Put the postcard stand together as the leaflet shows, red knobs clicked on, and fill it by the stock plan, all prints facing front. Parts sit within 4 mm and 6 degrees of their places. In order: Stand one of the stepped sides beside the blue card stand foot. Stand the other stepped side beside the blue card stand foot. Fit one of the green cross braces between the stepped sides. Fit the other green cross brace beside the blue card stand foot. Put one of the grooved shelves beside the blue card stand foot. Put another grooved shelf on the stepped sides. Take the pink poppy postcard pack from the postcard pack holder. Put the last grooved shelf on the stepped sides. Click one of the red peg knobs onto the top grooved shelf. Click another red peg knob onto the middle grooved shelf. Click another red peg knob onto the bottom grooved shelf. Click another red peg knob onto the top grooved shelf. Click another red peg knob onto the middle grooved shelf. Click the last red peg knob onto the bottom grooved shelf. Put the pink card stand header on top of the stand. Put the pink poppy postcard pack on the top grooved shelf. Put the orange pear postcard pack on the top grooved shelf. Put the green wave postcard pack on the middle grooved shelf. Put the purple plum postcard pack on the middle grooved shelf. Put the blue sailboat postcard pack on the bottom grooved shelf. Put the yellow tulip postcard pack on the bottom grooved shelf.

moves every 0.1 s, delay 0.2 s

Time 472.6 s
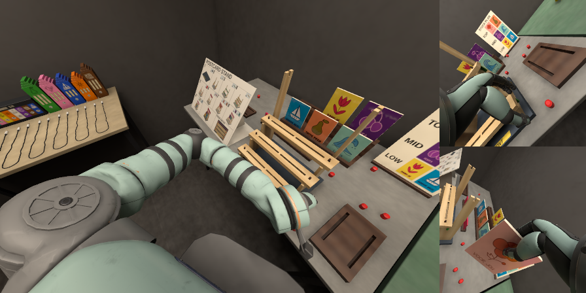C550 R621534282504599516523483596003t513531605i521546606m506547606e620518183 L554617284503600504413504450058t513496605i520425606m506425606e480582324 E528544

L503515493498499501500
L500505498
hold
hold
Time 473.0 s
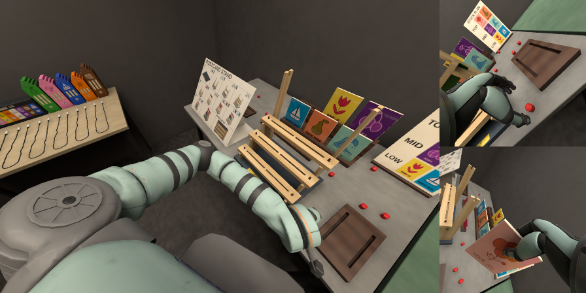C550 R620534282504599516523483596003t513531605i521546606m506547606e620518183 L556625280500600500414500448058t513496605i520425606m506425606e482586319 E528544

L499499499
hold
hold
L498506500500499500500t500496500i500503500m500506500
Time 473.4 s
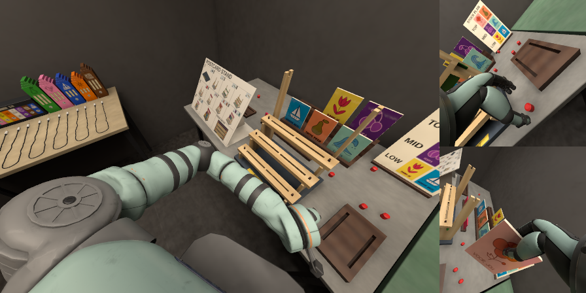C550 R620534282504599516523483596003t513531605i521546606m506547606e620518183 L556625280500600500414500448058t513496605i520425606m506425606e482586319 E528544

L498514501t500490500i500509500m500511500
L499517500499500501500t500490500i500510500m500512500
L499516500t500490500i500510500m500506500
L499515500500500500500t500497500i500504500m500505500
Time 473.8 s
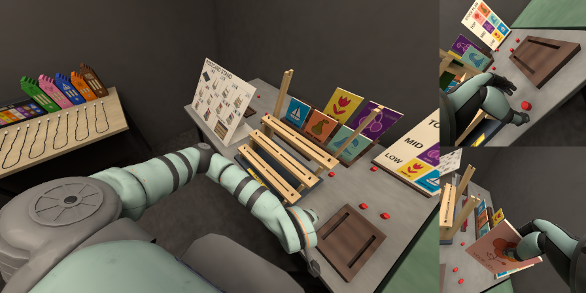C550 R620534282504599516523483596003t513531605i521546606m506547606e620518183 L556631280499600500415499448043t513489605i520432606m506434606e481588318 E528544

L499513500t500497500i500505500
L498507499t500500499i500503499m500501499
Lt500495499i500505499m500503499
Lt500498500i500501500m500501500
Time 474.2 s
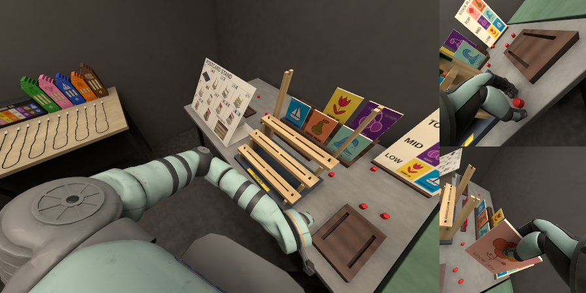C550 R620534282504599516523483596003t513531605i521546606m506547606e620518183 L556636280499600500415499448033t513484605i520439606m506439606e480590317 E528544

L499498500t500497500i500501500m500502500
Lt500500501i500499500m500499500
hold
Lt500498500i500503500m500503500
Lt500493499i500505500m500505500
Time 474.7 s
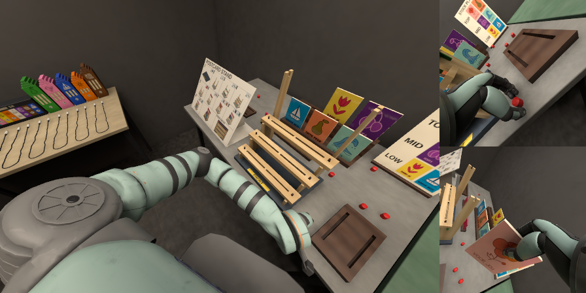C550 R620534282504599516523483596003t513531605i521546606m506547606e620518183 L556636280499600500415499448030t513482605i520440605m506440605e480590317 E528544

hold
Li500505500m500505500
Lt500497500i500505500m500505500
Lt500497500i500505500m500505500
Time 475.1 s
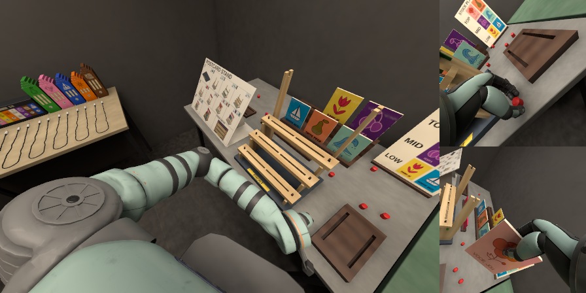C550 R620534282504599516523483596003t513531605i521546606m506547606e620518183 L556636280499600500415499448019t513476604i520445605m505445605e480590317 E528544

Li500505500m500505500
Lt500501500i500505500m500505500
Lt500499500i500501500m500501500
Lt500494499i499502499m500501499
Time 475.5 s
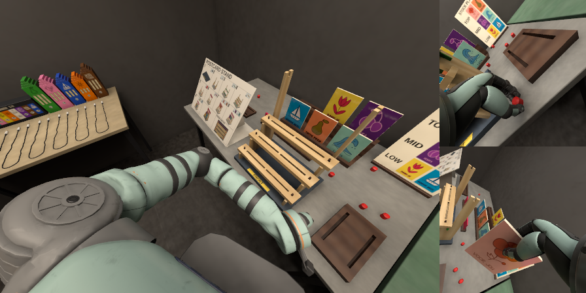C550 R620534282504599516523483596003t513531605i521546606m506547606e620518183 L556636280499600500415499448013t513475604i520450606m506450606e480590317 E528544

Lt501488497i499502498m500502498
Lt501489497
L499498500t501490497i499505498m499505498
L499493500
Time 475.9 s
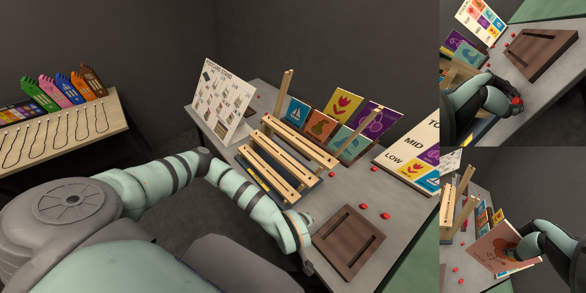C550 R620534282504599516523483596003t513531605i521546606m506547606e620518183 L556636280499600500415499448011t513473604i520450605m506449605e480590317 E528544

L499488500t500492498i499506499
L499484500
L498481499
L498481499e504491504
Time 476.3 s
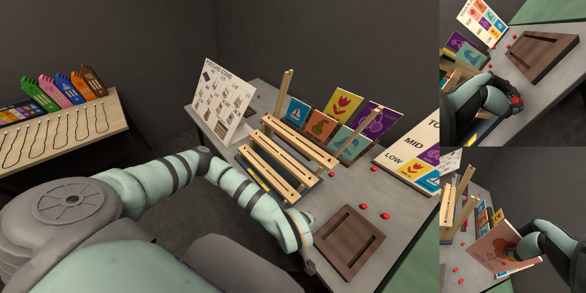C550 R620534282504599516523483596003t513531605i521546606m506547606e620518183 L556632280499600500415499448010t513473604i520450605m505450605e480589318 E528544

L499483500
L499489500
hold
hold
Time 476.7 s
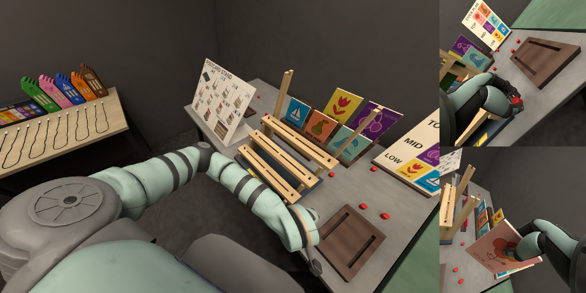C550 R621535282504599516523483596003t513531605i521546606m506547606e620518183 L556626280499600500415499448010t513474604i520451605m505450605e482586319 E528544

hold
L498487505500496499500
L496474511500491498500
L492467519501487498500
L489465528501484499500
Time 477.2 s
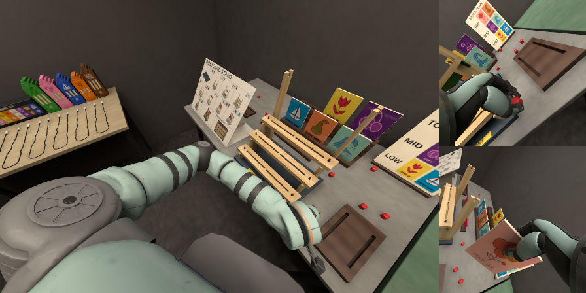C550 R621534282504599516523483596003t513531605i521546606m506547606e620518183 L556621283501600499418500442010t513474604i520451605m505450605e481585320 E528544

L487466533502483499500e494483514
L486468536503483498500e493479516
L485470538503483499500
L485473540503483499500
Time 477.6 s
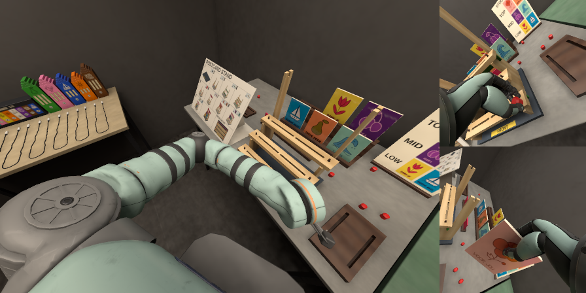C550 R621534282503599516523483596003t513531605i521546606m506547606e620518183 L551606297503600502435504424010t513474604i520451605m505450605e479578326 E528544

L487475542504483499500
L488476542504484499500e488467516
L489477542504484499500e488464515
L490478544504484499500
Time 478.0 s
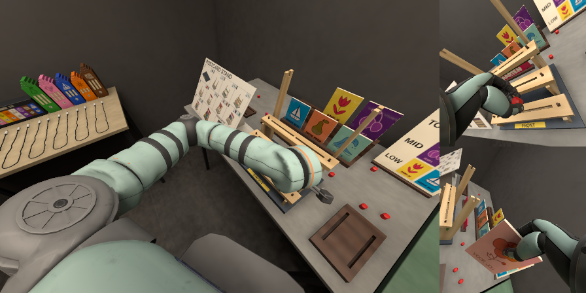C550 R621534282504599516523483596003t513531605i521546606m506547606e620518183 L546595316504600508457509410010t513474604i520451605m505450605e473566333 E528544

L492479545504484499500
L494480544504485499500
L496481545505485499500
L497482546505485499500
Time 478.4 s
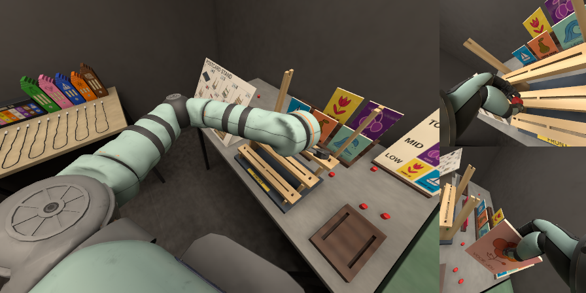C550 R621534282504599516523483596003t513531605i521546606m506547606e620518182 L543586336502599514480514403010t513474604i520451605m505450605e469555337 E528544

L500485546505485498500t499491498m501504499e504498499
L502489545505485498500e509502497
L504497540506485498500
L506505532506486498500
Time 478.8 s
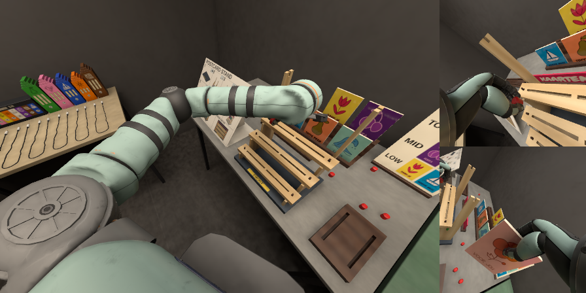C550 R621534282504599516523483596003t513531605i521546606m506547606e620518182 L543580357500598521503521402011t512474604i520451605m506450605e470552337 E528544

L506510520505489499500
L504512509504493499500
L502508503502496499500
hold
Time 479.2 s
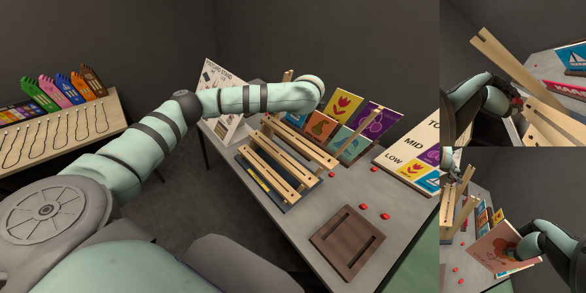C550 R621535282504599516523483596003t513531605i521546606m506547606e620518182 L546584368498596527520527406011t512474605i520451605m506450606e476554334 E528544

Lt501491497m499505498
hold
hold
hold
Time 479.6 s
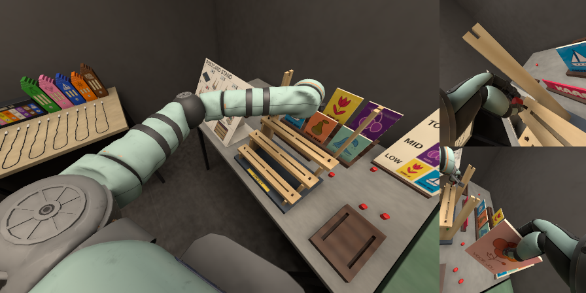C550 R621534282504599516523483596003t513531605i521546606m506547606e620518182 L546585368497596527522527406010t512473604i520451605m505450606e477555334 E528544

L497499499499501497500
L496500499498501494500
L495501500497501493500
L495501501497501493500
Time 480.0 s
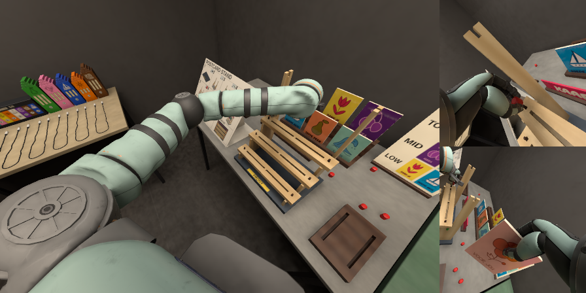C550 R621535282503599516523483596003t513531605i521546606m506547606e620518182 L546586368502597526522525406010t512473604i520451605m505450606e475555335 E528544

L496501500497500494500
L496501500497500494500
L496501500497501493500
L496501500497501493500
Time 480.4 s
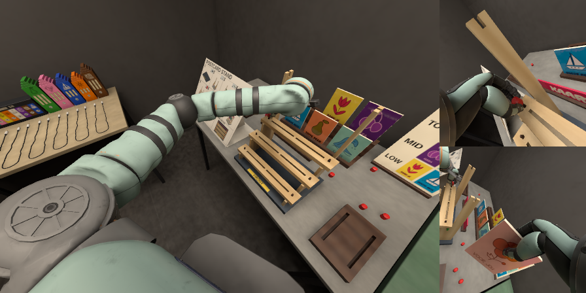C550 R621535282504599516523483596003t513531605i521546606m506547606e620518182 L545587368512597521523518404010t512473604i520451605m505450606e471557336 E528544

L495501500498501494500t502491498
L496501500498501495500
L497501500498500497500
L499502499
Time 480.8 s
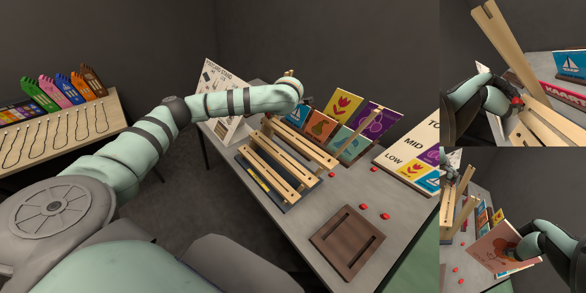C550 R621534282504599516523483596003t513531605i521546606m506547606e620518182 L544588368521596517523512404010t513473604i520451605m505450606e466559337 E528544

L500501500
L501500501
L501499501
L501499501
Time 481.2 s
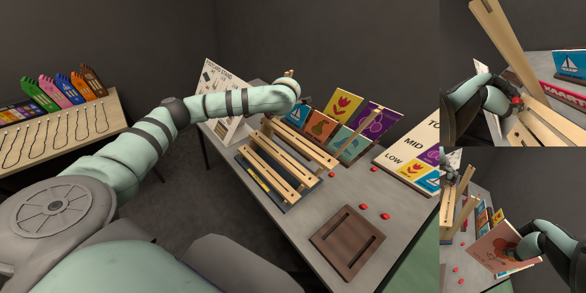C550 R621535282504599516523483596003t513531605i521546606m506547606e620518182 L544589369522596516524511403010t513473605i520451605m505450605e466559337 E528544

L498499499
L496499498
L498499499
L500499500500500501500
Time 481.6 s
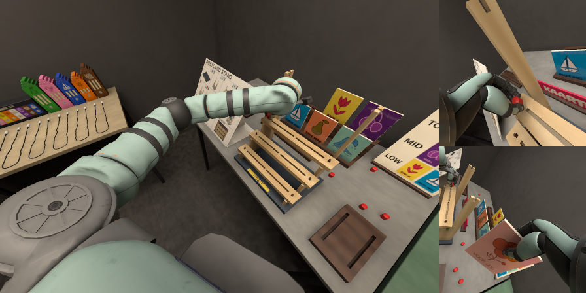C550 R621535282504599516523483596003t513531605i521546606m506547606e620518182 L544589369522596516524511403010t513473605i520451605m505450605e466559337 E528544

L501499501497500506500
L501499501493500511500
L502499501491500514500
L501499501491500513500
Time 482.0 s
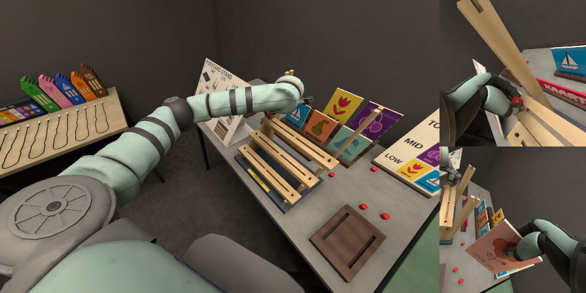C550 R621534282504599516523483596003t513531605i521546606m506547606e620518182 L545590369513599511523508403010t513473605i520451605m505450605e471558336 E528544

L500499500495500508500
hold
Lt499491497
L498498499500500499500
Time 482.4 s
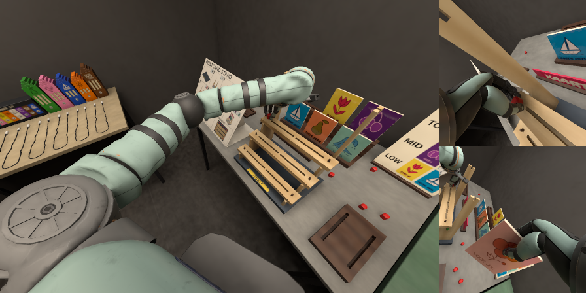C550 R620535282503599516523483596003t513531605i521546606m506547606e620518182 L545590369499600503522503403010t513473605i520451605m505450605e476555334 E528544

Lt499493498i499503499m500503499
L499500499t500498500i500501500m500501500
L499501499t501501500i500499500m500499500
L498500499t501501500i500499500
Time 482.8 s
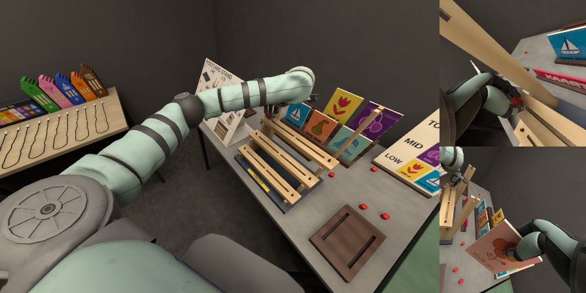C550 R621535282504599516523483596003t513531605i521546606m506547606e620518182 L545590369500600503522503403011t513474604i520450606m505450606e476555334 E528544

Lt501502500i500498500m500498500
Lt500502500i500498500m500498500
L498497500t500505500i500493500m500493500
L498489500499500500500t500504500
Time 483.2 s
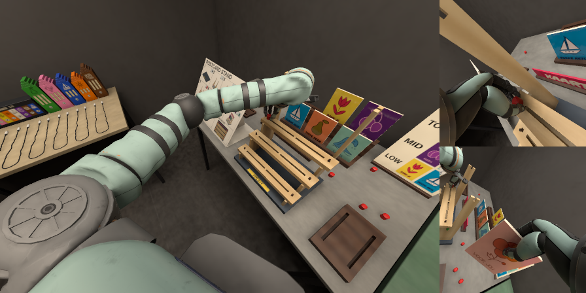C550 R621535282504599516523483596003t513531605i521546606m506547606e620518182 L545591369500600503522503402015t514476605i520448606m505448606e476556334 E528544

L498482499498500500500m500496500
L498487499498500500500t499501500
hold
hold
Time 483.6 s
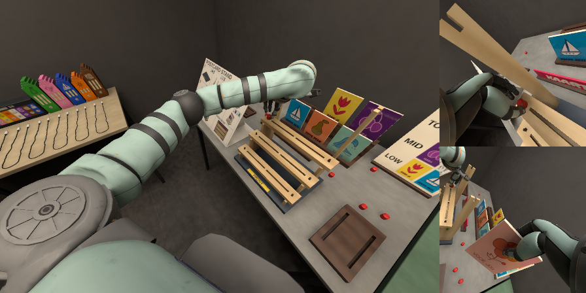C550 R621535282504599516523483596003t513531605i521546606m506547606e620518182 L545586369500600501522501402025t513479605i520442606m505442606e476553335 E528544

L498498500i500501500
hold
L498498499
Lt500494500i500507500m500506500
L498499499
L498500499t500494500i500507500m500506500
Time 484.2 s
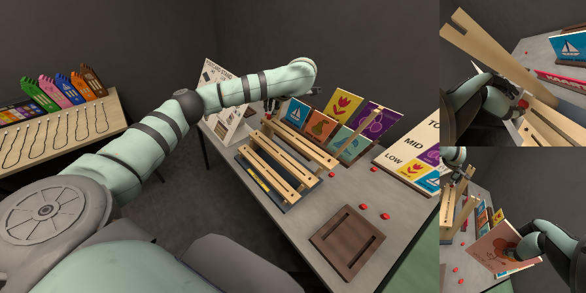C550 R621535282504599516523483596003t513531605i521546606m506547606e620518182 L545586369500600500522500402023t513479605i520444606m505443606e476553335 E528544

Lt500495499i500507499m500506499
L499500500t500495500i500507500m500506500
L499502500t500495500i500507500m500506500
L498504499i500506500m500505500
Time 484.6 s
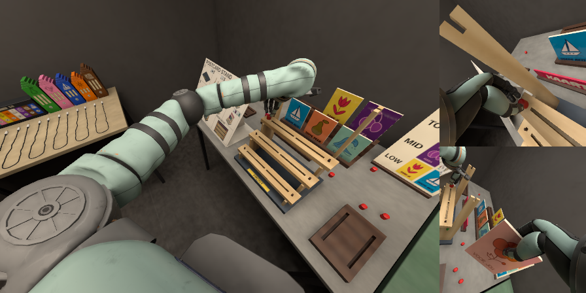C550 R621535282504599516523483596003t513531605i521546606m506547606e620518182 L545586369500600500522500402007t513472604i520453606m505451606e476553335 E528544

L498505499t500495500m500506499
L498507499t500494499m500501499
L499510499t500493499
L499511500t500495499i499503499m500503499
